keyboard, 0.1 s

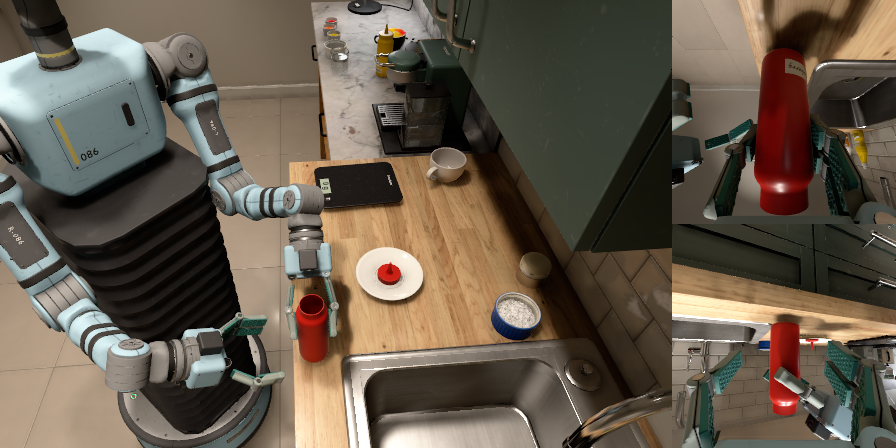R -117 740 425, 82 44 36, -40 0 92, 100. L -39 711 452, 9 58 -81, 99 0 11, 55. Camera 1730, 0 71 71, 100 0 0

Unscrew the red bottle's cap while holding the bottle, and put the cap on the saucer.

L> r13 x10
